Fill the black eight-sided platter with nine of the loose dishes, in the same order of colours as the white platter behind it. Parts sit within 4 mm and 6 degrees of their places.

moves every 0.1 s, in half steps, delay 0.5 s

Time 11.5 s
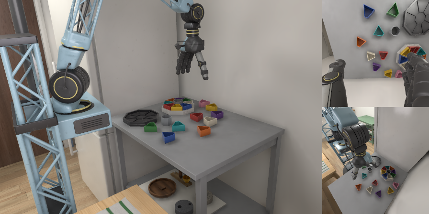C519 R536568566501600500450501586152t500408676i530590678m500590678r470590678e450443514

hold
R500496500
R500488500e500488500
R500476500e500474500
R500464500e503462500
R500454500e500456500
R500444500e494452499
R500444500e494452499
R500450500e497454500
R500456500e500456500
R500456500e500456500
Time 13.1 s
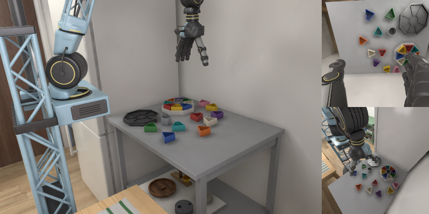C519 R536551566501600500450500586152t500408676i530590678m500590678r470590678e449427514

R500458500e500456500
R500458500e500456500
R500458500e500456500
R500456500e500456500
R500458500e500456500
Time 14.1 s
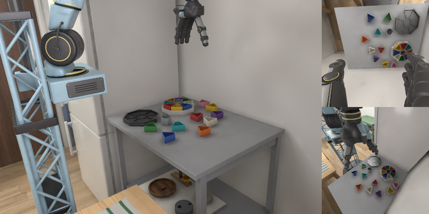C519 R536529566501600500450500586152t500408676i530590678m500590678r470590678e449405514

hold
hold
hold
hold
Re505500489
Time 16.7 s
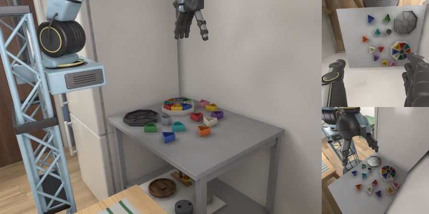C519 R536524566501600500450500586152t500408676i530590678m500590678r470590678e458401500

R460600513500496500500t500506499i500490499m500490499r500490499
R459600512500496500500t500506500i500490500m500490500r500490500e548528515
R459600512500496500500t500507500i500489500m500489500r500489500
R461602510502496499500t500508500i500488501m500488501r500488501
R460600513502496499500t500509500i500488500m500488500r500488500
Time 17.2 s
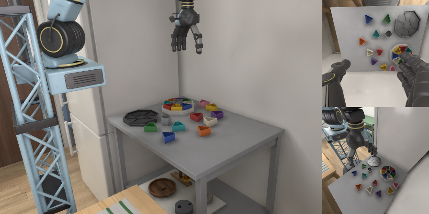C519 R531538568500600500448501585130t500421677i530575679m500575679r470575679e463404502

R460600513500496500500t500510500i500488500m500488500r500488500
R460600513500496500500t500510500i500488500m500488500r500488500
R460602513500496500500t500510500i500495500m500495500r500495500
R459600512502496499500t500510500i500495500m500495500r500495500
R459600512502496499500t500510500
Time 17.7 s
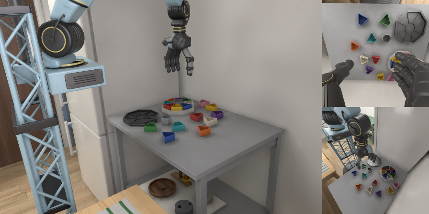C519 R521564571500600500445500584105t500430676i530559678m500559678r470559678e475411507

R462600512500496500500t500510500
R462600512500496500500t500502500i500498500m500498500r500498500
R464596511499496498500t500510499i500494499m500494499r500494499e521556600
R467582509499496498500t500502500i500499500m500499500r500499500
R476566507t500503500
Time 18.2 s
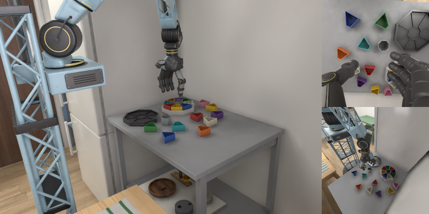C519 R510593575500600500442500581077t500445676i530545678m500545678r470545678e487422522

R486542505502498499500i500503500m500503500r500503500
R492520503t500501500i500502500m500502500r500502500
R497506500
hold
hold
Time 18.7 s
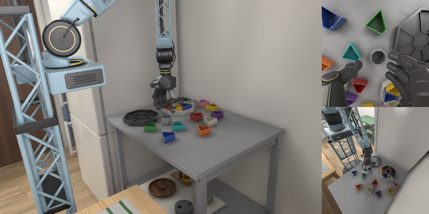C519 R501617577500600500439500579064t500454676i530541678m500541678r470541678e494435545

hold
hold
R500510503
R502524506
R502540506
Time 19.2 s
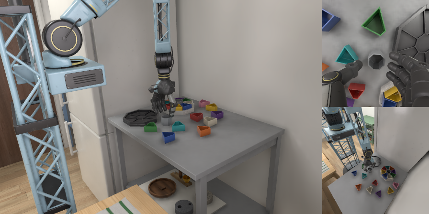C519 R500621578500600500439500579066t500454676i530543678m500543678r470543678e493439554

R502548503
R500540500
R498524501
hold
hold
hold
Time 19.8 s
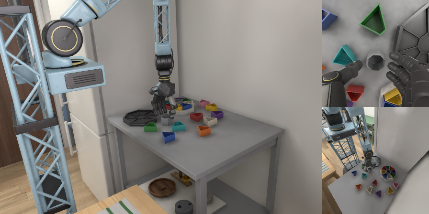C519 R500624579500600500439500579066t500454676i530543678m500543678r470543678e493443559

Rt500504500i500497500m500497500r500497500
Rt500507500i500493500m500493500r500493500
Rt500510500i500490500m500490500r500490500
Rt500512500i500488500m500488500r500488500
Rt500512500i500488500m500488500r500488500
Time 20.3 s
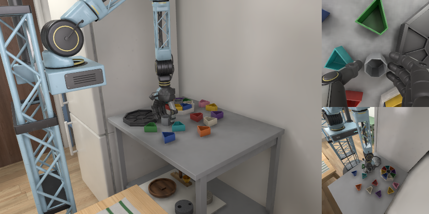C519 R500631579500600500439500579066t500454676i530543678m500543678r470543678e492447566

Rt500502499i500501500m500499500r500501500
Rt500505498i500502500m500497499r500502500
Rt500510497i500502499m500494498r500502499
R500496500i500498499m500492498r500498499
R500488500t500512497i500496499m500489498r500496499
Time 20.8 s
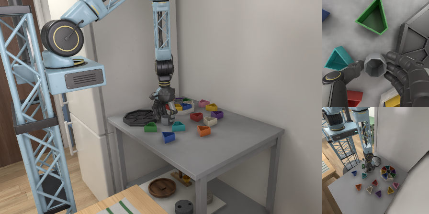C519 R500631579500600500439500579051t500461676i530534678m500536678r470534678e492447566

R498470501m500488498
R494448502500498500500t500510498i500497500m500487498r500497500
R481436511500488500500m500486497
R462446522501476502500i500498500r500498500
R437466539501462502500
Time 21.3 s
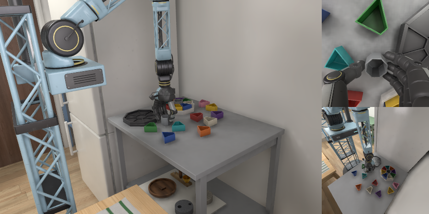C519 R500631579500600500439500579050t500464676i530531677m500538679r470531677e492447566

R415486553500448503500
R399500561500438503500
R396508564502436503500
R407512558502442503500e459512568
R423514547502454503500e472516554
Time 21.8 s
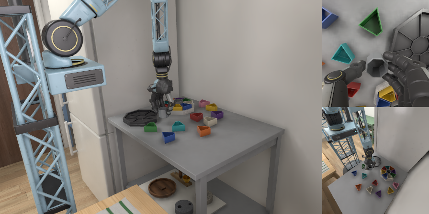C519 R497621580500600500434500576050t500466675i530528677m500539679r470528677e490438556

R447514530500468503500e480516538
R470510516501482502500e487510524
R487504506e496506508
R497500502501498502500t500510498i500499500m500485497r500499500e501502502
Re502502499
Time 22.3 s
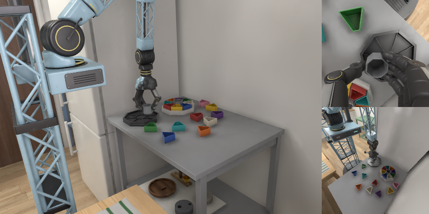C519 R472619596498600501405498532050t500466675i530527677m500539679r470527677e479437572

R500500500500500500500e502500499
hold
hold
hold
R500506503
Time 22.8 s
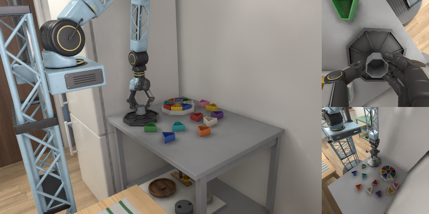C519 R465621600497600501401497517050t500466675i530527677m500539679r470527677e475439577

R498514504500498500500
R498526504
R498530501
R500526500
R501514502
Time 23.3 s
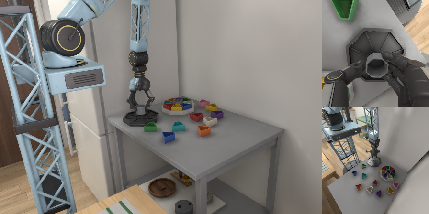C519 R465621600497600501401497517050t500466676i530526677m500539679r470527677e475439577

hold
hold
hold
hold
Rt500505499m500492499
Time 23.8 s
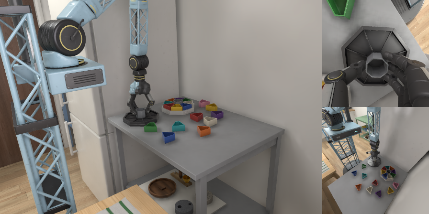C519 R464627601496600500401496516050t500466676i530526677m500539679r470527677e470443587

Rt500501500m500499500
Rt500499500i500501500m500501500r500501500
hold
Rt500499500i500502500m500501500r500502500
Rt500499500i500502500m500501500r500502500
Rt500495500i500506500m500505500r500506500
Rt500490500i500513501m500508500r500512501
Rt500491500i500513501m500506499r500513501
Rt500494500m500502499
Rt500498500m500499499
Ri500502500m500498500
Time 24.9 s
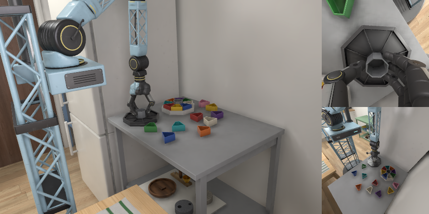C519 R464628601497600500401497516054t500464676i530528677m500541679r470528677e468444588

R500492500m500497500e513494484
R500474500m500497500e535482453
R499460498m500497500e547472431
R500454497
R499466498
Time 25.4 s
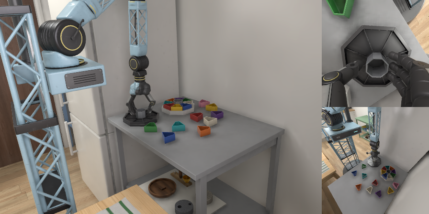C519 R465628601497600500401497516068t500456676i530541678m500547678r470541678e468444588

R500482500
hold
hold
R504500499t500502500i500498500m500498500r500498500
R514500500500498500500t500505500i500495500m500495500r500495500
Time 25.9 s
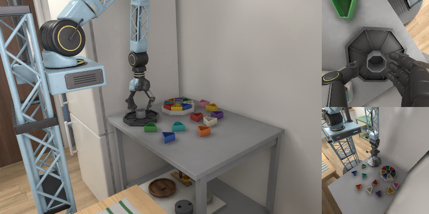C519 R465622601497600501401497516065t500456676i530542678m500544678r470542678e475439578

R538500495500496500500t500509500i500492500m500491500r500491500
R565500491500492500500t500511500i500489500m500489500r500489500
R590500488501490502500t500512500i500488500m500488500r500488500e567516428
R604500488501490502500t500501500i500499500m500499500r500499500e556514436
R613500487500488500500t500505499i500498500m500498500r500498500e547514442
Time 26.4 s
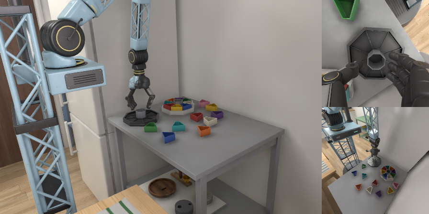C519 R465619601497600500401497516064t500456676i530542678m500543678r470542678e477438574

R620500487500486500500t500502500i500498500m500498500r500498500e542516446
R629500485501486502500t500505500i500495500m500494500r500495500e543520440
R632500486501486502500t500504500i500495500r500495500e554530428
R632500486500484500500i500499500m500498500r500498500e561540416
R637500482502484499500t500501500i500499500m500499500
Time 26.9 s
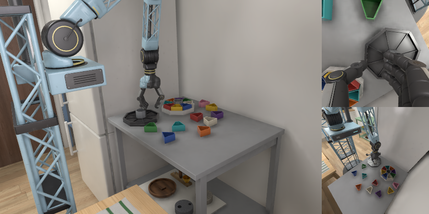C519 R479619599496600500401496510040t500467676i530530678m500531678r470529678e490441560

R638502481502486499500t500501500i500499500m500499500r500499500
R639500483502486499500t500505499i500497499m500496499r500497499
R639502485500484500500t500500501i500499500m500499500r500499500
R636508485500484500500t500500501
R624514486502486499500t500499500
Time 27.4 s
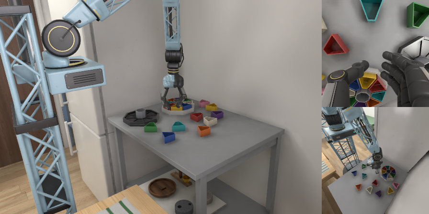C519 R514619595495600499400495497032t500471676i530526678m500526678r470526678e504448543

R602518489502490499500
R575516492500492497500
R544512496
R520506498
R506502501
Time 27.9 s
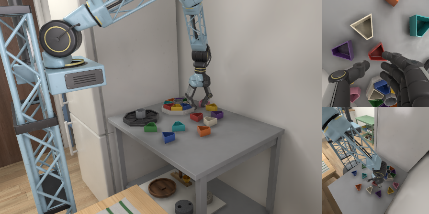C519 R549619591494600499402494483029t500473676i530525678m500525678r470524678e517463525

hold
hold
hold
R499510498500498500500i500499500m500499500r500499500
R502522499t500504500i500496500m500495500r500496500
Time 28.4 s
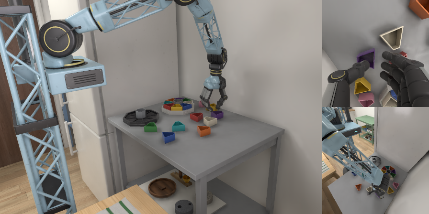C519 R566623589494600499403494477029t500473676i530525678m500525678r470525678e522474522

R502538499i500495500r500495500
R502544499i500495500m500495500r500495500
R500536500t500504500i500495500m500495500r500495500
R500522500t500504500i500495500m500495500r500495500
Rt500504500i500495500m500495500r500495500
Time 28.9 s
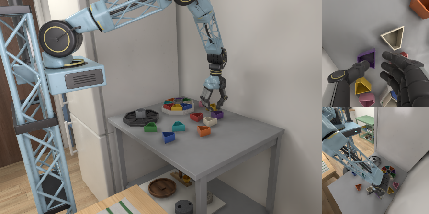C519 R566623589495600499403495477029t500473675i530525678m500525678r470525678e522474522

R500502500t500504500i500495500m500495500r500495500
Rt500504500i500495500m500495500r500495500
Rt500504500i500495500m500495500r500495500
Rt500504501i500495500m500495500r500495500
R500496500t500504501i500495500m500494500r500495500
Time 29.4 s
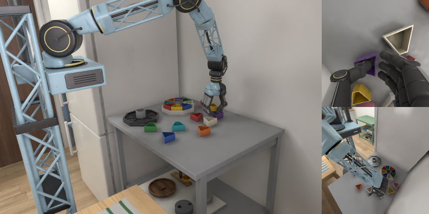C519 R567632589495600499403495477018t500477675i530519678m500518678r470518678e523480524

R500490500t500504500i500495500r500496500
R498476501
R492448503500504500500t500506498i500498499m500497499r500498499
R483422507500510500500t500511495i500496497m500495497r500495497
R459416514500524500500t500515493i500494497m500493496r500493496
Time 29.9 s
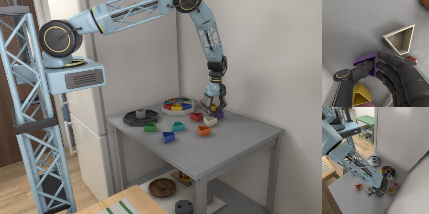C519 R567633589495600499403495477004t500483676i530511678m500511678r470511678e523481524

R432430521498538501500i500494497
R403460532498554501500t500514494i500493498m500492497r500493498
R382482541498566501500i500493497r500493498
R372496544498572501500
R372498544500574500500r500493497
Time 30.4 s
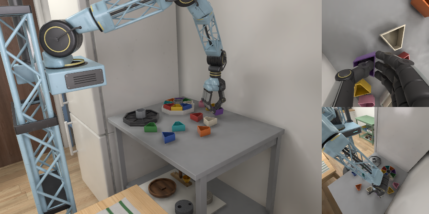C519 R565623590495600499402495480000t500485676i530508678m500508679r470508678e521473523

R375500541500574500500
R377500540500572503500
R381498540500568503500
R389498537498564501500
R392498534498560501500
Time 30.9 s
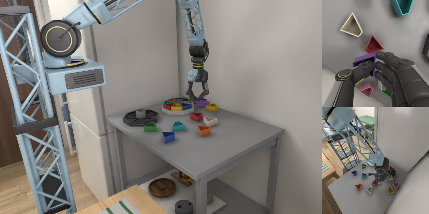C519 R541613598495600501404495527000t500486676i530508678m500507678r470507678e510453535

R397500534500558500500
R401500533500558500500
R401500533498556501500
R402502535498556501500
R404504533498554501500
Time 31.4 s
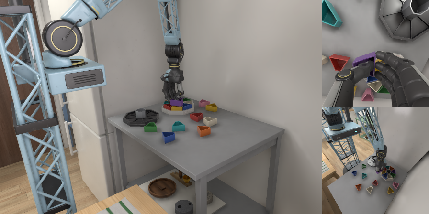C519 R510613608497600504437495578000t500486676i530508678m500507678r470507678e492441558

R410506529499550498500
R422508525499544498500
R447508518500530500500
R472504510500516500500
R491502501500506500500
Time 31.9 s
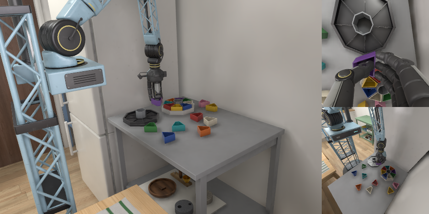C519 R485614617499600505483495598000t500486676i530508678m500507678r470507678e470435578

R496500501
hold
hold
hold
hold
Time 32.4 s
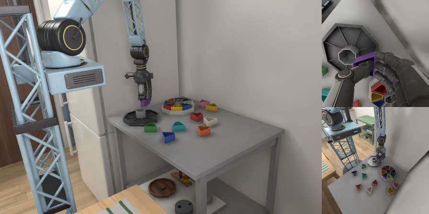C519 R468615622501600505516495599000t500486676i530508678m500507678r470507678e454435590

R500500503500498500500
R498508504
R496518505500498500500
R498536504
R501550502
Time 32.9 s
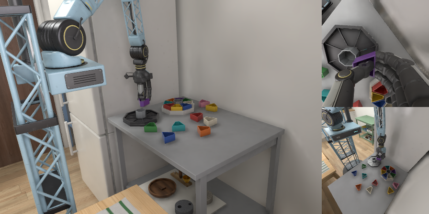C519 R467615622501600505516495599000t500486676i530508678m500507678r470507678e453435591

R502554499
R502546499
R499528498
R499514498
R500504500
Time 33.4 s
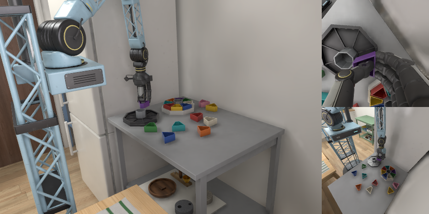C519 R467621623501600505515495599000t500486676i530508678m500507678r470507678e454438593

hold
hold
R502502499t500507497i500497499m500496498r500496499
Rt500499500i500499500m500499500r500499500
Ri500501500m500501500r500501500
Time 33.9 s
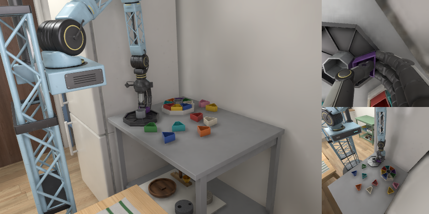C519 R467629623501600505515495599000t500486676i530508678m500507678r470507678e457447598

hold
R500500500t500499500i500501500m500501500r500501500
R500498500i500502500m500502500r500502500
R500490500t500495500i500506500m500506500r500506500
R502480499t500491500i500510500m500511500r500511500
R504460499t500489500i500512500m500513500r500513500
R514446500500498500500t500490500i500511500m500511500r500512500
R537454501500492500500t500495500
R563472500500486500500
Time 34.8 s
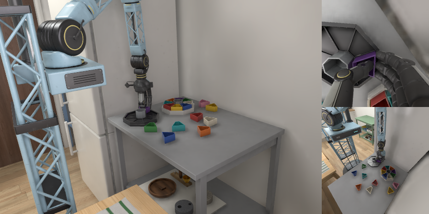C519 R467629623501600505515495599003t500484676i530510678m500510678r470509678e457447598

R596490501500482500500
R620496504501478502500
R633500502501476502500
R639500503501474502500
R639502503500474500500
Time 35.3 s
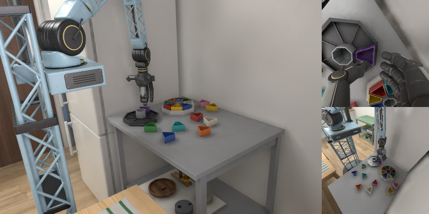C519 R472619623501600505511495599028t500472676i530524678m500524678r470524678e457439592

R642500503500474500500
R640500502502474499500
R640500502502474499500
R639500503502474499500
R639502503502474499500
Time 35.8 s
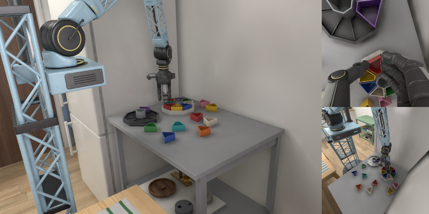C519 R500618624499600505493495600029t500472676i530525678m500525678r470525678e478443579

R636508502502474499500
R629514500502476499500
R609518502502480499500
R584520502502484499500
R551516503502490499500
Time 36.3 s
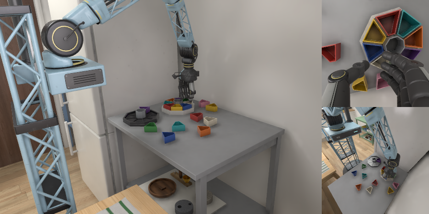C519 R539618625498600504468495595029t500472676i530525678m500525678r470525678e498456565

R526510502
R508504501
hold
hold
hold
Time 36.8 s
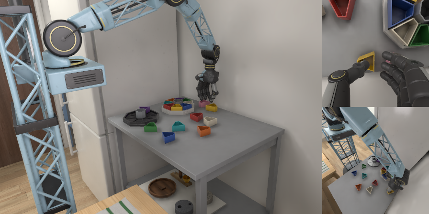C519 R567622625497600504452495587029t500472676i530525678m500525678r470525678e511474557

hold
R500510500t500504500i500497500m500496500r500496500
R500522500500498500500t500505500i500495500m500494500r500495500
R497538500t500505500r500495500
R497544500t500505500i500495500m500494500r500495500
R499536498t500505500i500495500m500494500r500495500
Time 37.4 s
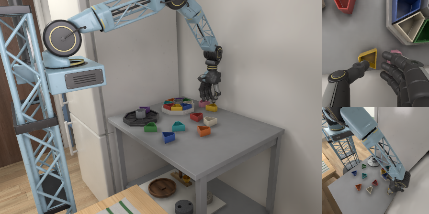C519 R569623625497600505451495587029t500472676i530525678m500525678r470525678e513478557

R501520502t500505500i500495500m500494500r500495500
R500508500t500505500i500495500m500494500r500495500
Rt500505500i500495500m500494500r500495500
Rt500505500i500495500m500494499r500495500
Rt500505500i500495500m500494499r500495500
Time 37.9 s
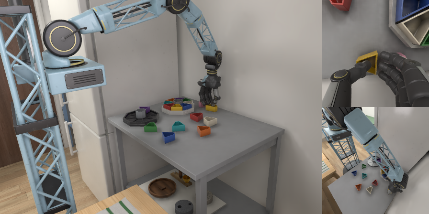C519 R568631625497600504450495587017t500478676i530519678m500518678r470519678e514482558

Rt500505500i500495500r500495500
R500498500t500501500i500495500m500499500r500495500
R500490500t500505498i500499499m500497499r500498499
R500478500t500510495i500497498m500494497r500496498
R496448498500506500500t500515493i500495497m500491496r500495497
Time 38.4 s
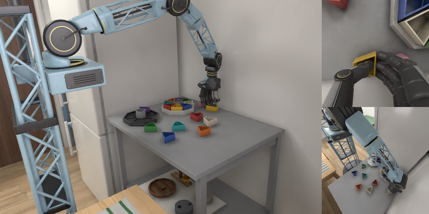C519 R568632625497600505450495587003t500484676i530513678m500510679r470513678e514485559

R489424495500512500500m500492496r500495497
R472416488500528500500i500493497m500491496r500494497
R452432480498548501500t500514494
R429460472498570501500
R415482467498584501500
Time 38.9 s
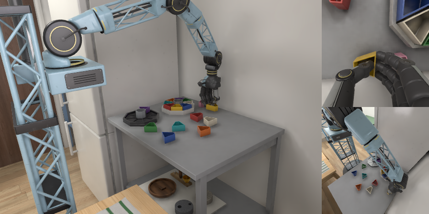C519 R568629625497600505450495587000t500487676i530509678m500509678r470509678e514483558

R406496461498592501500
R405498459498594501500
R404498457498596501500
R405498459498596501500
R405498459498596501500
